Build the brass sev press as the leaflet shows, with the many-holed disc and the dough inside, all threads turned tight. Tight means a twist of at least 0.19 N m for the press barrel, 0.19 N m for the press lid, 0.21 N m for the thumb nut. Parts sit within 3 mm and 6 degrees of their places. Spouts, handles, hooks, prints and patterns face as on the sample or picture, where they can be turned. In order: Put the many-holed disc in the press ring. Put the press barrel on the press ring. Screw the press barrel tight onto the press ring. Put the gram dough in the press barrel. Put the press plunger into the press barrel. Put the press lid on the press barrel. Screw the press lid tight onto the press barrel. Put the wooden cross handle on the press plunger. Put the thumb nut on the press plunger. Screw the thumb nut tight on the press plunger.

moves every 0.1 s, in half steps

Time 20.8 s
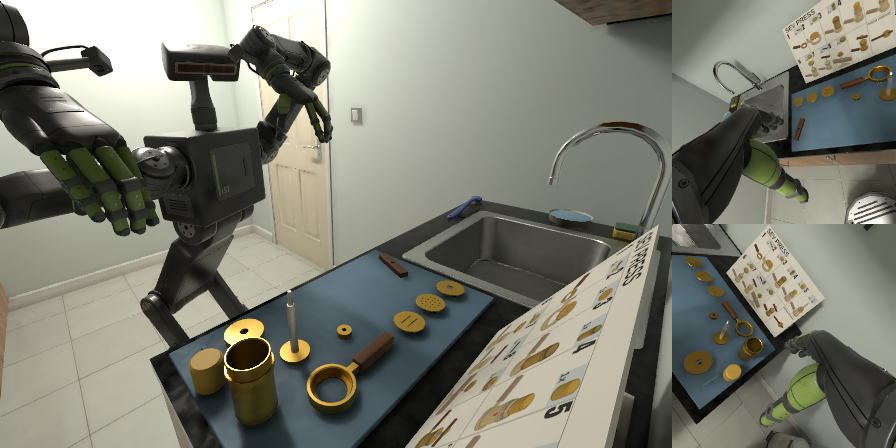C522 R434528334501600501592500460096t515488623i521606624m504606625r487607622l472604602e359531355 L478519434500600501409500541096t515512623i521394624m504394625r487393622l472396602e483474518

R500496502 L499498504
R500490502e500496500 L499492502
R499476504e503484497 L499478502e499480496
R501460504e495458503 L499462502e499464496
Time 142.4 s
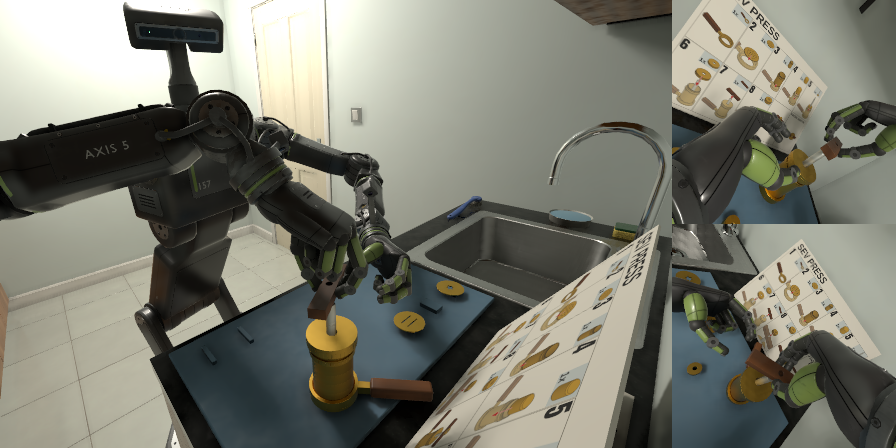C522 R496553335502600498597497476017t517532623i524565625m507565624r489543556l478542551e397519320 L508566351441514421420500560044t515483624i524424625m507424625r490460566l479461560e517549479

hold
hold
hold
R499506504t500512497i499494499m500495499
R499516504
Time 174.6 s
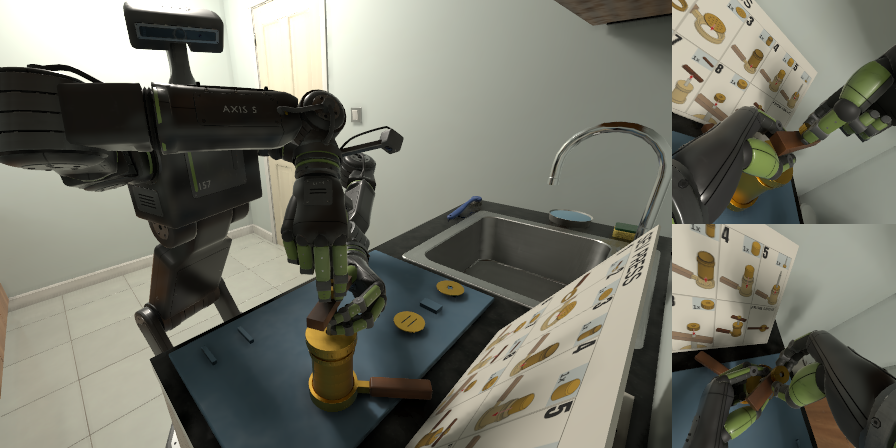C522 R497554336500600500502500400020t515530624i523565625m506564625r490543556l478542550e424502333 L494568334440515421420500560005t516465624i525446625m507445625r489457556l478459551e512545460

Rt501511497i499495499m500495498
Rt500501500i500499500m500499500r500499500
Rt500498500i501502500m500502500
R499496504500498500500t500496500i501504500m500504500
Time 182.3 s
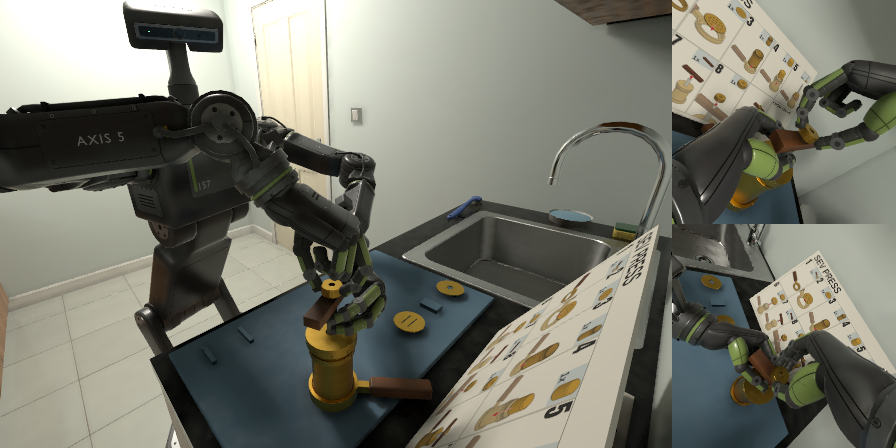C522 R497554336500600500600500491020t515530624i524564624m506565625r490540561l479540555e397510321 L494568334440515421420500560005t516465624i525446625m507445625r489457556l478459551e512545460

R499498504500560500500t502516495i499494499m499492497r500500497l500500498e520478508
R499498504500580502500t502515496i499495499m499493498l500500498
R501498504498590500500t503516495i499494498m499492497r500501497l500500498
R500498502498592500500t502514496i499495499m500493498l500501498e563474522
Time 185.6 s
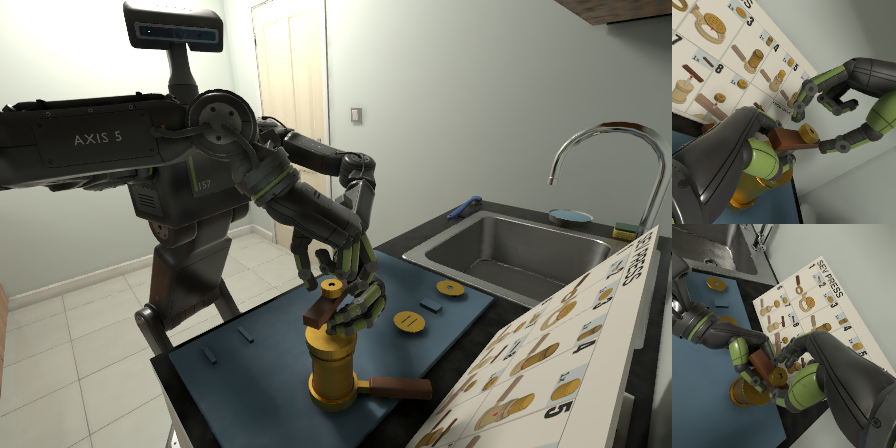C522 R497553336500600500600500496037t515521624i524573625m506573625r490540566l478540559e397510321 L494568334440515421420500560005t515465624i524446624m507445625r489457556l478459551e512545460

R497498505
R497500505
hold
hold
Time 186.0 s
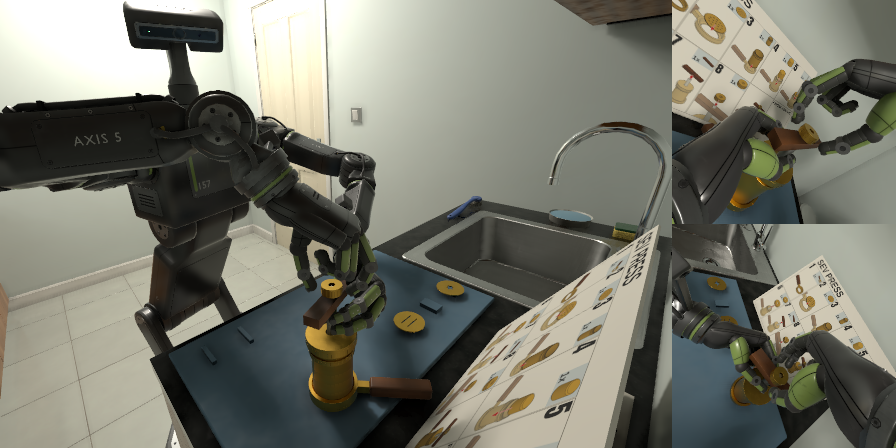C522 R497554336500600500600500495037t515521624i524573625m506573625r490540566l478540559e397510321 L494568334440515421420500560005t515465624i524446624m507445624r489457556l478459551e512545460

hold
R498500500t500510500i500491500m500490500
R497502497t500512500i499489500m500489500
Rt500510500m500490500
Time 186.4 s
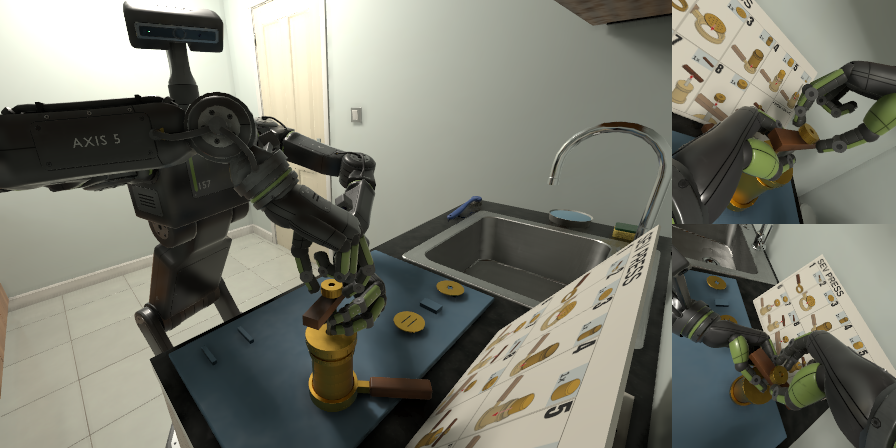C522 R497554335500600500600500495024t515527624i524567625m506566625r490540566l478540559e397510321 L494568334440515421420500560005t515465624i524446624m507445625r489457556l478459551e512545460

Rt500503499i499500500m500500499r500500499l501500500
Rt501511496i499496498m500498498r500500497l501500498
Rt502519493i499492497m499494496
Rt501512496i499494498m500496498r500500497l501500497
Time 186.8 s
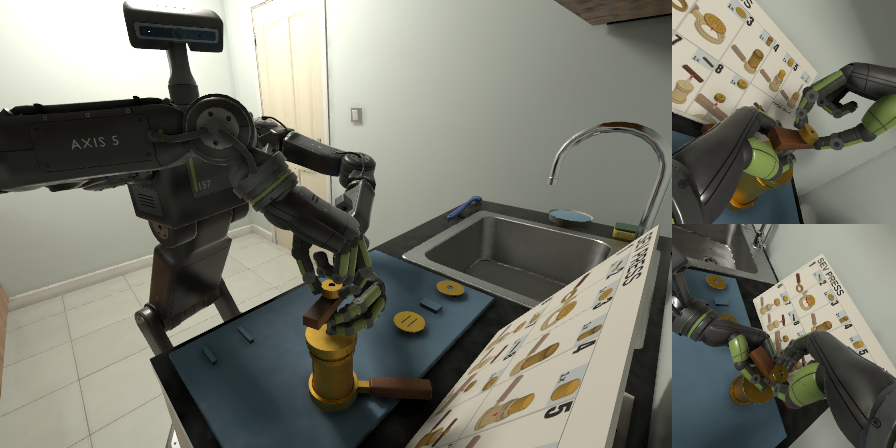C522 R496554335500600500600500495020t515530623i524566625m506564624r490540564l479540557e397510321 L494568333440515421420500560005t515465624i524446624m507445625r489457556l478459551e512545460

R499496502500502500500t501512497i499492498m500495498r500500497
R499496502500516500500m500495499r500500497l500500498
R499496504498534500500r500500497l500500498
R499496504499558502500r500500497l500500498
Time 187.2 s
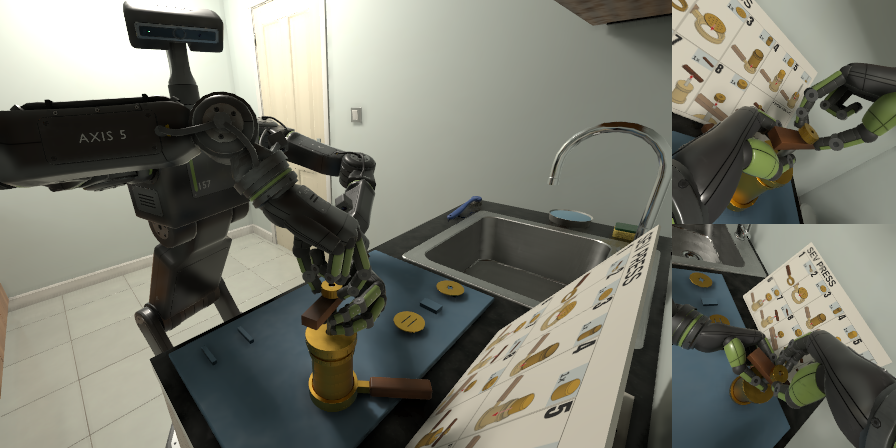C522 R496554335500600500598500478020t515530624i524566625m506564625r490540560l479540555e397509321 L494568333440515421420500560005t515465624i524446624m507445625r489457556l478459551e512544460

R499498502500580502500
R499498502500592500500r500501497l500501498e549470517
R499498502498594500500
R501498504498592500500
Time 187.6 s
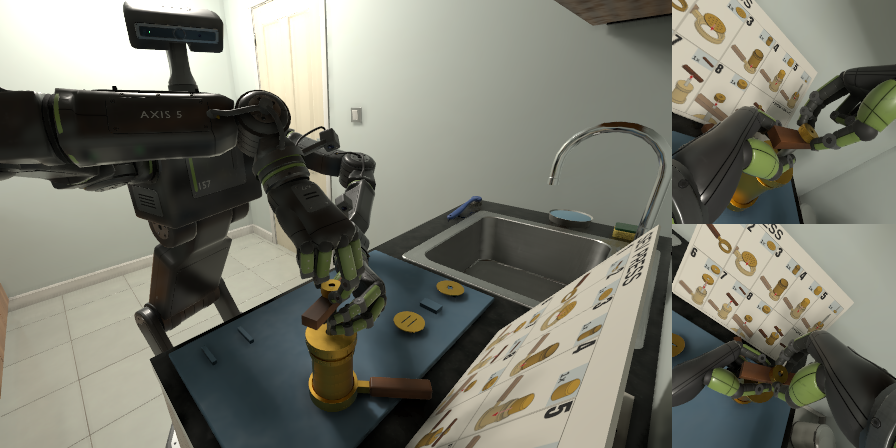C522 R496554335500600500563500423020t515529624i524566625m506564624r490541557l479541552e406504324 L494568333440515421420501560005t515465624i524446624m507445625r489457556l478459551e512545460

R500498502500592500500t502514496r499501499l500501498
R500498502500594500500t503517495i499492498m500495498e581486539
R499498502499586502500t503519494i498492498m500494498r499501499
R499496502499554502500t504520494i498491498r500502499
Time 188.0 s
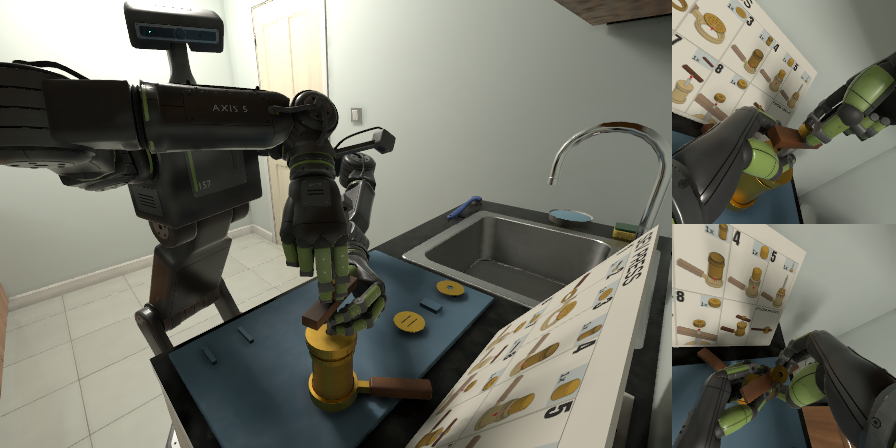C522 R497554335500600500510500401020t514529624i524565625m506563624r490542556l478541551e422501331 L494568333440515421420500560005t516465624i524445624m507445625r489457556l478459551e512545459

R499498502500520500500
Rm500493497
Ri499491497
Rt503515496i499493498m500495498
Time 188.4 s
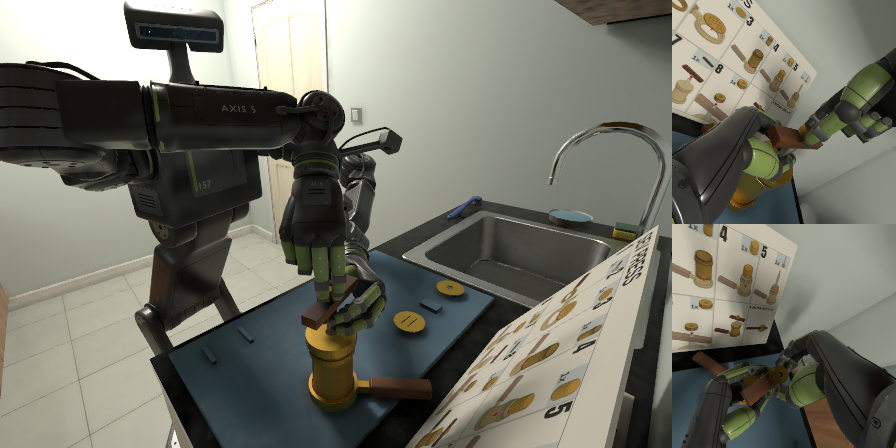C522 R496554336500600499502499400020t514529624i524565625m506563624r490543556l478541551e424501333 L494568333440515421420500560005t516465624i524445624m507445625r489457556l478459551e512544459

Rt501505499i500498500m500498500
R499498504t500499500i500501500m500501500
Rt500497500i500504500m500504500
R499496504500498500500t500496500i500505500m500506500
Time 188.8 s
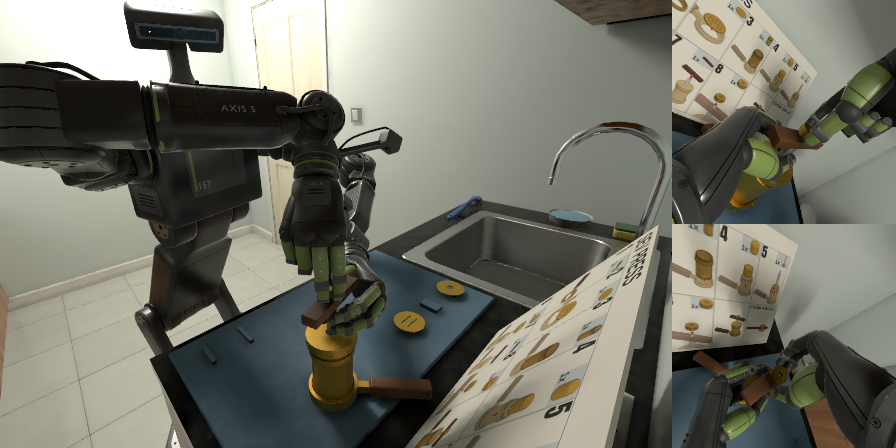C522 R496554336500600500502500400024t513527624i524566625m506565625r490543556l478541551e424501333 L494568334440515421420500560005t515465624i524446624m507445625r489457556l478459551e512545459

R499496502500484500500t501493500i500508500m500509500r500498503l500499504
R499496502502466500500i500505500m500506501r500497504l500499503 Li499505499
R499498502502440500500t501496500r500499505l501498506
R499496502500420500500t501499500r500499503l500499503e437506470
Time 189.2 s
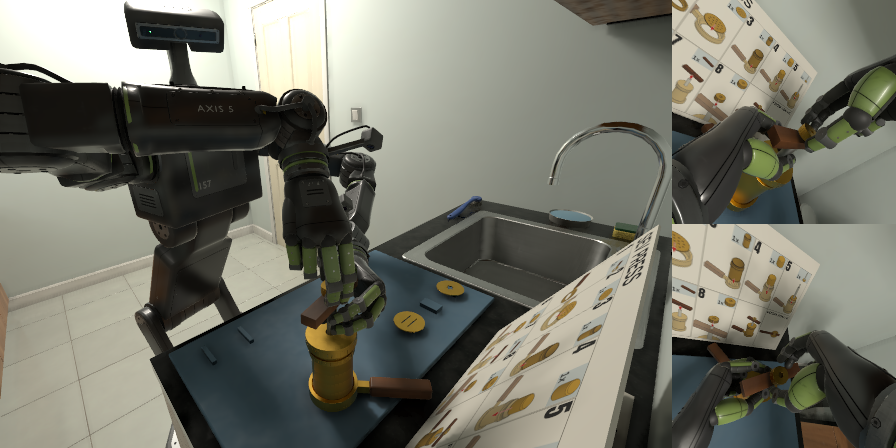C522 R497554336499600500534500406037t514520624i524573625m507573625r490541560l478540555e418502329 L494568334440514421420500560005t515465624i524446625m507445625r489457556l478459551e512545460

R497496503500410498500l500500503
R497496503500408498500r500500502l500500503
R499500502502408500500r500500502l501500502e437524476
R500498502502408500500
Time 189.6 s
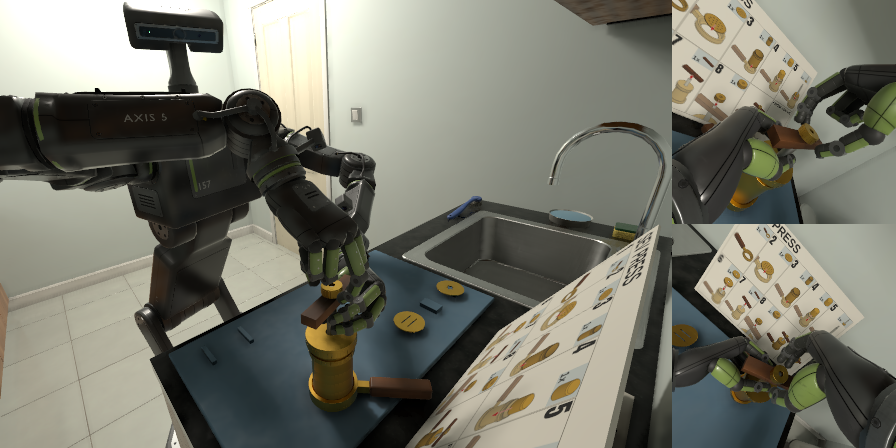C522 R496554336499600500586501448037t515521624i524573625m507573626r490541563l478539558e403505323 L494568334440514421420500560005t515465624i524446625m507445625r489457556l478459551e512545460

R499496502501410498500r500500502l501500501
R499496502500414498500r500500502
R500496502500444498500r500500502
Rr500500502
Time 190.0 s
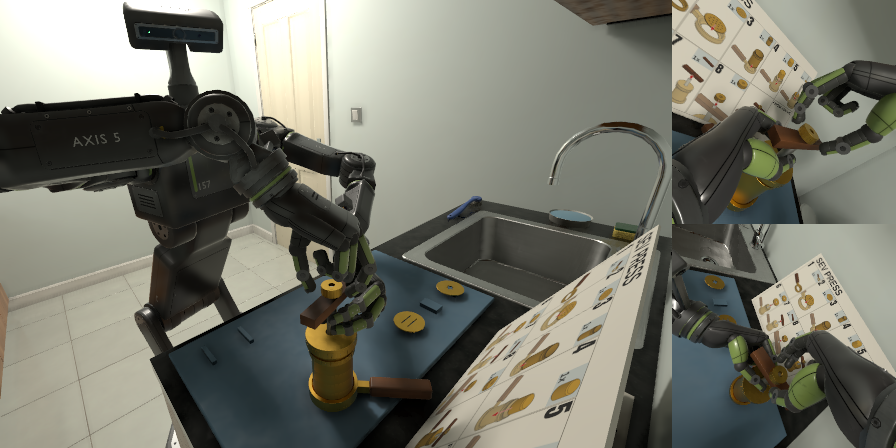C522 R497554336500600500600500495037t515521624i524573625m507573626r490541565l479539559e397510321 L494568334440514421420500560005t515465624i524446625m507445625r489457556l478459551e512545460

R499498504
R497498505500500500500
hold
R499498502t500505500i500496500m500495500
R499500502t500512500i500489500m500489500
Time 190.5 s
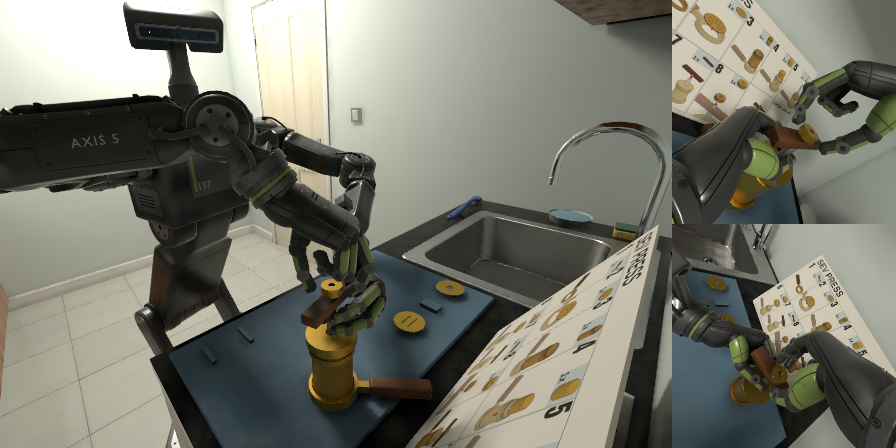C522 R496554336500600500600500496036t515521624i524573625m506572626r490541566l479539559e397511321 L494568334440514421420500560005t515465624i524446625m507445625r489457556l478459551e512545460

R500502502i500489500m500492500
R500502502t500505499i499498500m500497499r500500499
Rt501510496i499497498m499496497r500500497l500500498
Rt502518493i498493497m499492496
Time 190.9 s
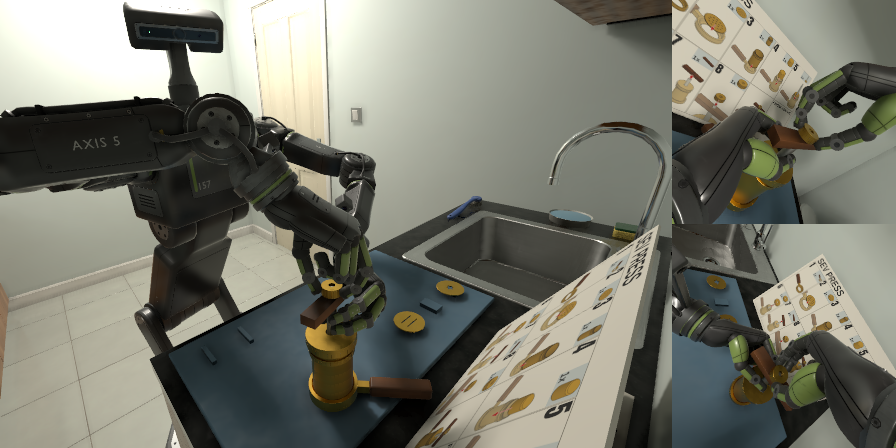C522 R497554335500600500600500496021t515529624i524566625m506565624r490541564l479540558e397511321 L494568334440514421420500560005t515465624i524446625m507445625r489457556l478459551e512545460

Rt502519494r500500497l501500497
Ri499491498r500500497
R499498504500502500500t502518495i499490498m500493498r500500497l501501498
R499498504500514500500r500500497l500500498e505486503
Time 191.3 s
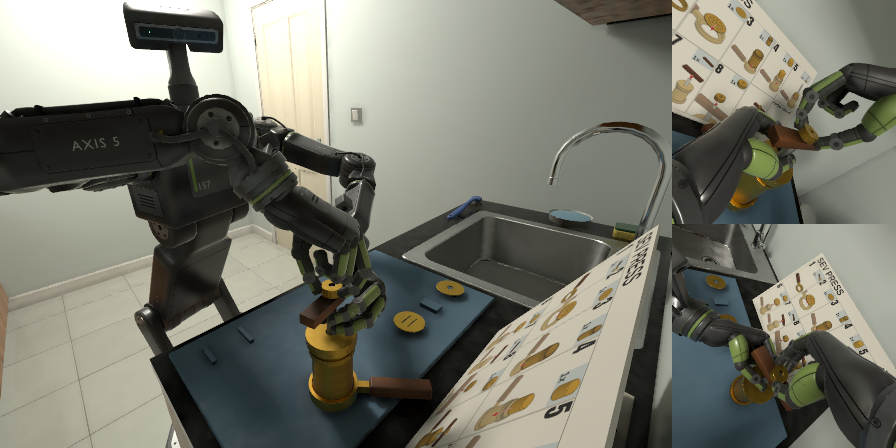C522 R496554335500600500600500494019t515530623i524566625m506563624r490540561l479540555e397511321 L494568334440515421420500560005t515465624i524446625m507445625r489457556l478459551e512545460

R499498504500532500500r500500497l500500498
R499498504498556500500l500500498
R499498504499578502500r500501497l500501498
R501498504500590502500
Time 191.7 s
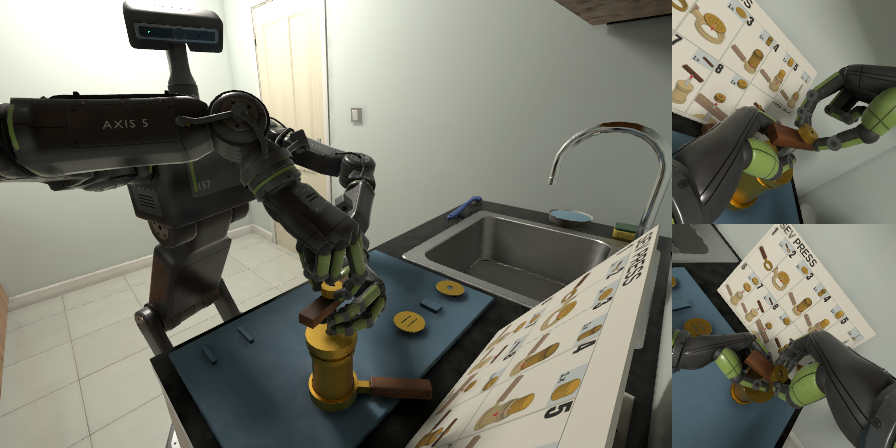C522 R496554336499600500587501450019t514530624i524566625m506563625r491541558l479540553e400506322 L494568334440515421420500560005t515465624i524446625m507445625r489457556l478459551e512545460

R500498502500594500500
R500498502498594500500i498491497r499501499l500501498e572476528
R500498502498592500500 Lt501482494i498506498
R500498502499594502500
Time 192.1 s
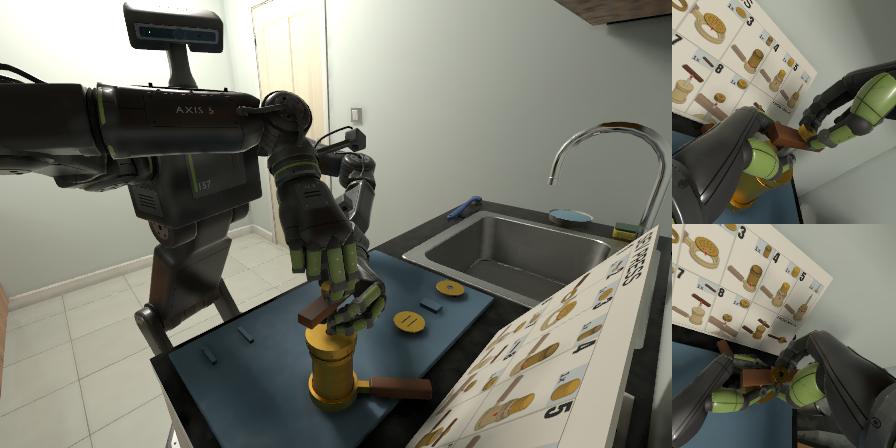C522 R497554336500600500544500410019t513529624i524565625m506563624r490542557l478541551e414502327 L494568334440515421420500560005t515465624i524446625m507445625r489457556l478459551e512545460

R499498502500590502500t504519494r500501499e577492539
R499498502498558500500
R499498502498524500500
hold
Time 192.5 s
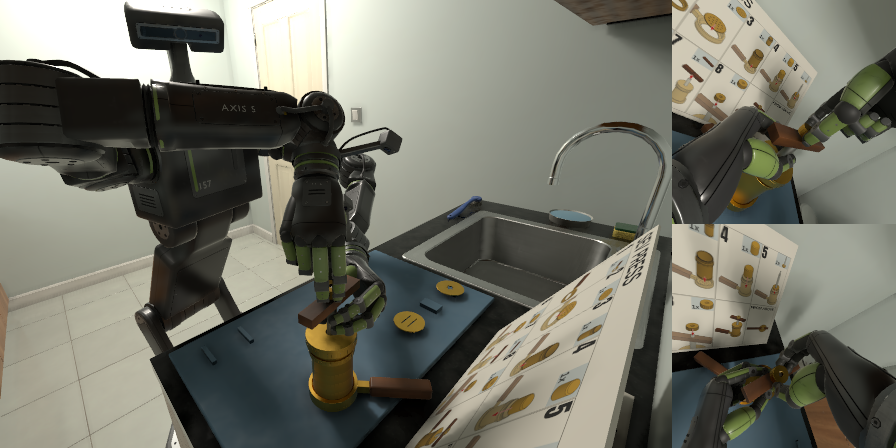C522 R497554336500600499501499400019t513530624i523565625m506563624r490542556l478542551e424501333 L494568334440514421420500560005t516465624i524446625m507445625r489457556l478459551e512545459

hold
hold
R499498502t504516495i499493498m500495498
R499498504t501506498i500497499m500498499
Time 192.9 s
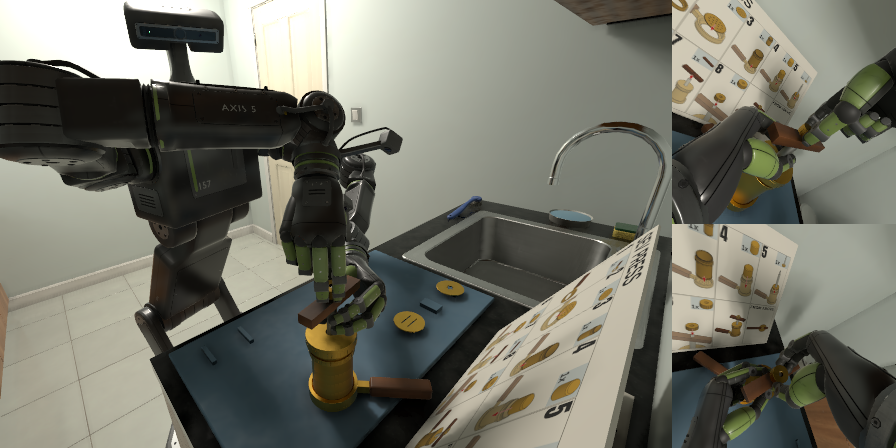C522 R497554336500600499501499400019t514530624i523565625m506563624r490542556l478542551e424501333 L494568333440514421420500560005t516465624i524446625m507445625r489457556l478459551e512545460

Rt500499500i500501500m500501500
R499496504502496500500t500497500i500503500m500503500
R499496502502484500500t500495500i500505500m500505500
R499496502500466500500t501492500i500508500m500509500r500498503l500499501
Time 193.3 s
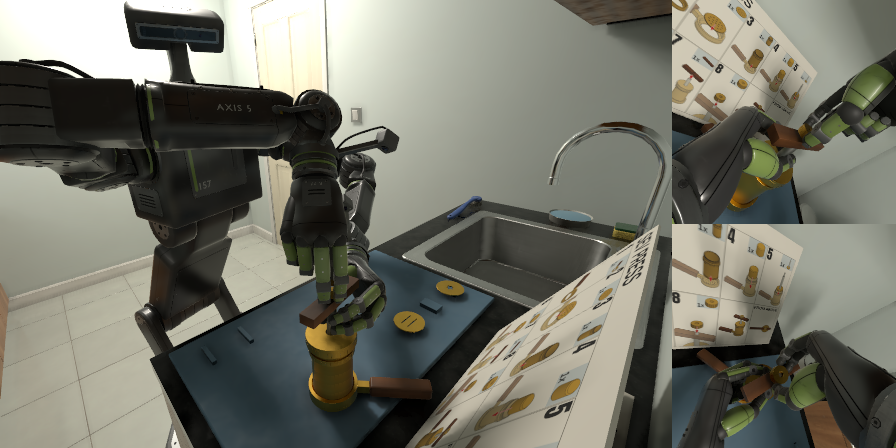C522 R497554336500600500510500400028t513525624i524569625m506567624r490542556l478542551e423501332 L494568334440514421420500560005t516465624i524446625m507445625r489457556l478459551e512545460

R499496502500440500500t501494500i500505500r500498506l500498505
R497496503500420500500m501504501r500498506l500499504e437510468
R497498503500410498500r500500503l501499506
R499498502500408498500r500500502e430518471
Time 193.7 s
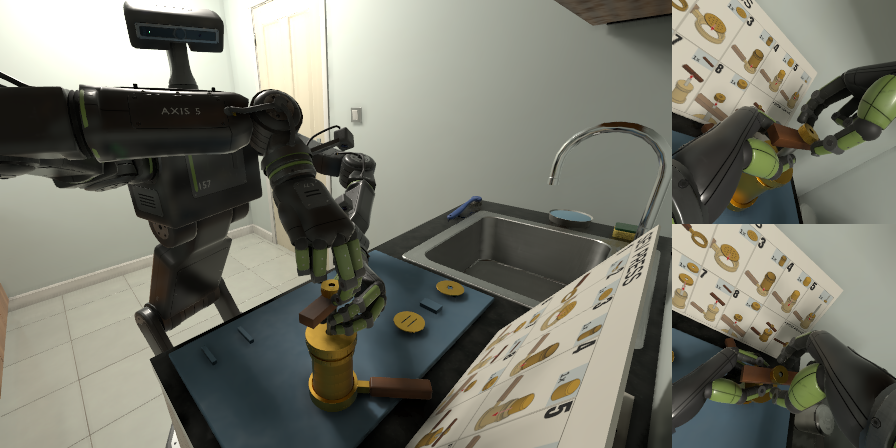C522 R497554336500600500564500423037t514521624i524573625m506573625r490540562l479540556e410503326 L494568334440514421420500560005t516465624i524446625m507445625r489457556l478459551e512545460

R499498502500408500500r500500502l501499504
R499496502502408500500r500499503l500500502
R499498502502408500500r500500502
R499498502501416498500r500500502l500500501 Lt500482493i499507497
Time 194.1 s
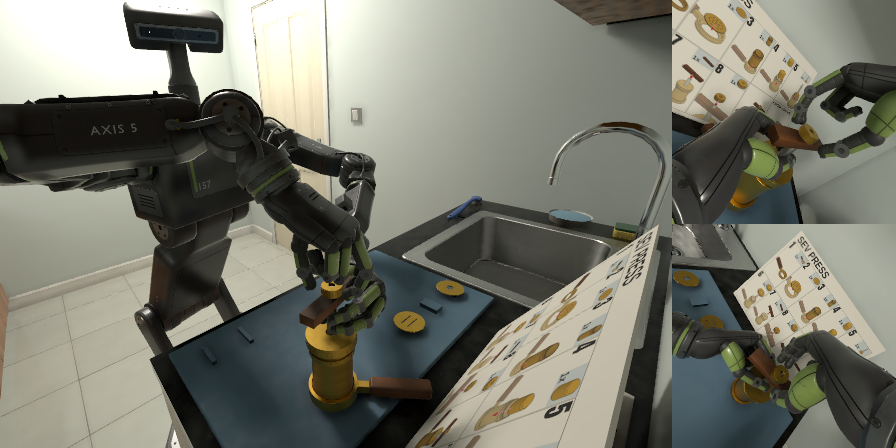C522 R496554336499600500598501480037t514520624i524573625m507573625r490540565l479539559e398508321 L494568334440514421420500560005t516465624i524446625m507445625r489457556l478459551e512545460

R500496502500446498500e491512496
R500496502500478498500
hold
Li498505497
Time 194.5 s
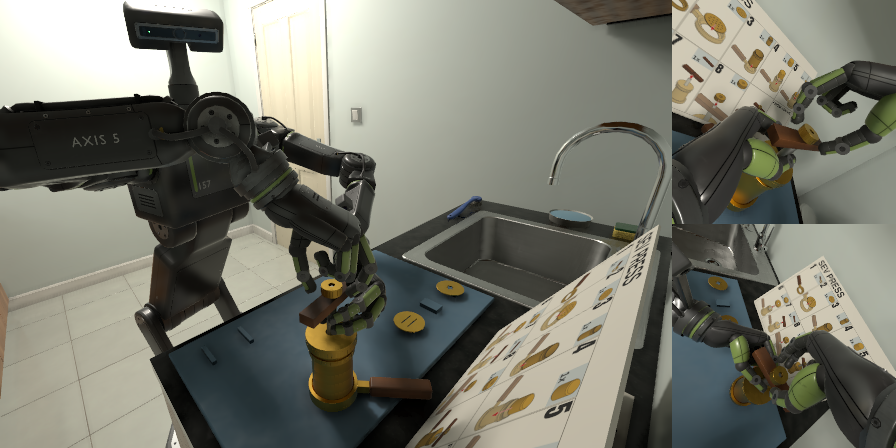C522 R497554336500600500600500497037t514520624i524573625m507573625r490540566l479539560e397510321 L494568334440514421420500560005t516465624i524446625m507445625r489457556l478459551e512545460

Rt501504501i500496501m500495500
R499500504t501511501i500489501m500489500
R501502506t501511500i500489500m500492500
Rt500505500i500493500m500494500
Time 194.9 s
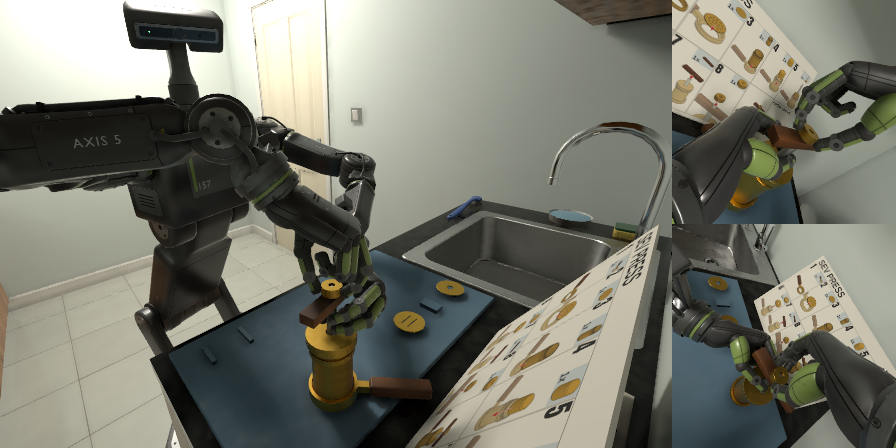C522 R497554336500600500600500497022t515527625i524564626m507565626r490540566l479539560e397510321 L494568334440514421420500560005t516465624i524446624m507445625r489457556l478459551e512545460

Rt500503499i500497499m500498499
Rt501512496i499495498m500494497r500500499l500500498
Rt502521494i498491497m499491496r500500497
Rt503523493i498490497m499490496l501500497
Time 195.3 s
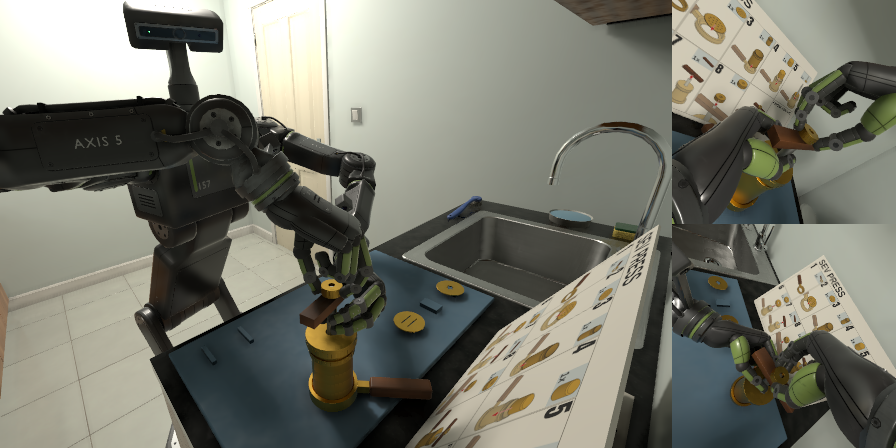C522 R497554336500600500600500496020t515528624i524563625m506564625r490540565l479539558e397510321 L494568333440515421420500560005t516465624i524446624m507445624r489457556l478459551e512545460

R499496504500502500500r500500497
R499496504500516500500t502516495i499493498m500493497r500500497l501501497
R499496504500532500500m500493498
R499498504498556500500t502515496r500500497l500500498
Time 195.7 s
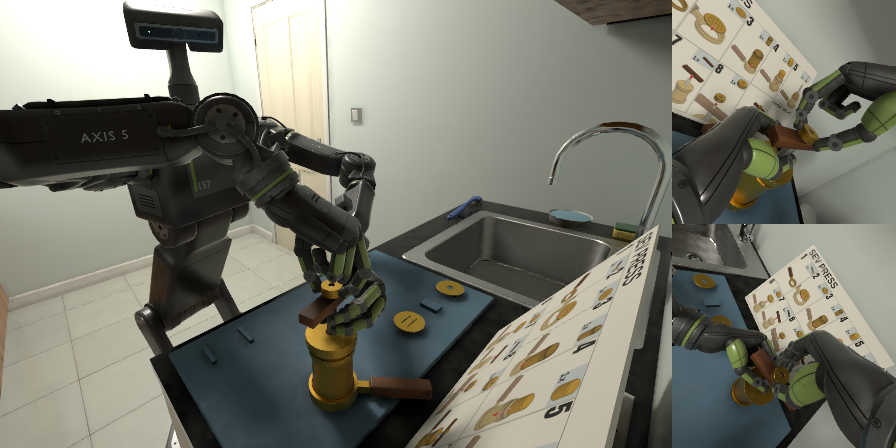C522 R497554336500600500599500485020t514529624i524563625m506564625r490540561l479540555e397509321 L494568334440515421420501560005t516465624i524446624m507445624r489457556l478459551e512545460

R499498504499580502500r500500497l500500498
R501498504500592502500t503517495i499492498m500491497l500500498e554470518
R501498504500594500500t503519494i499491497m500490496r500501498l500501498
R499496504498592500500t504522493i498490497m500489496l500501498
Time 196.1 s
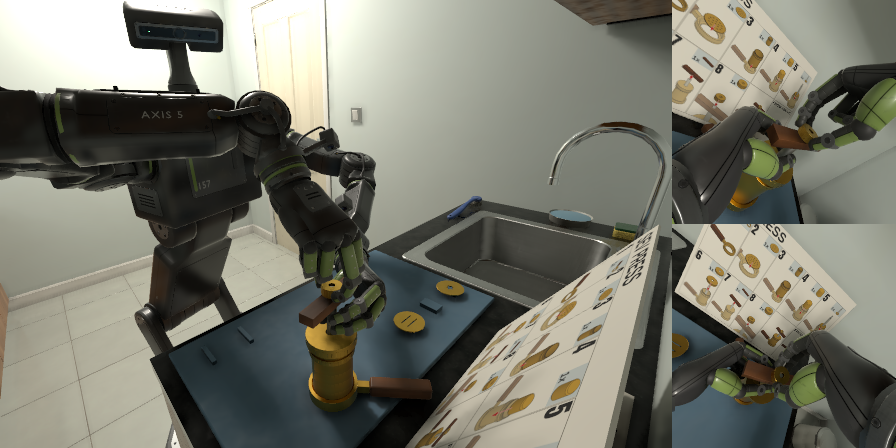C522 R497554336500600501565500424019t514529624i524563625m506564625r490540558l479540553e406504324 L494568334440515421420501560005t516465624i524446624m507445624r489457556l478459551e512545460

R499498504499592502500r500501499e578480535
R499498504499594502500r499501499l500501499
R499496504499590502500l500501499
R499496504500558502500
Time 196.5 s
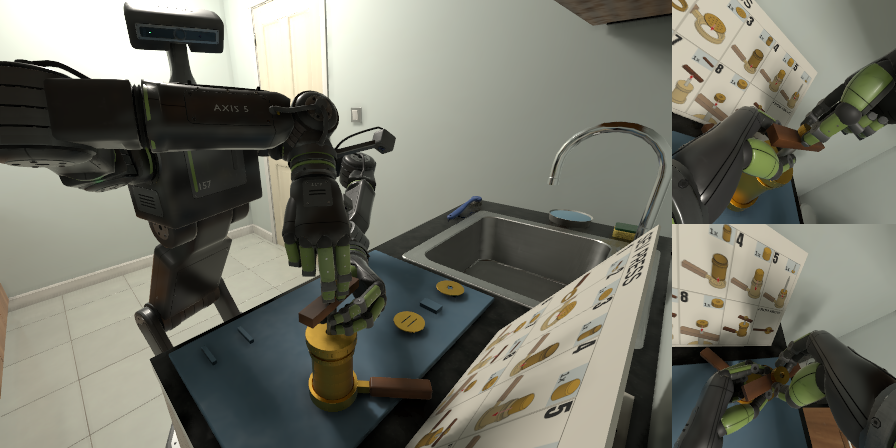C522 R497554336500600500506500400019t514529624i524563625m506564625r490541557l478542551e422501332 L494568334440515421420500560005t516465624i524446624m507445624r489457556l478459551e512544460

R497498505500524502500r500501499 Lt499482493
hold
R497496505500500500500
R499496504
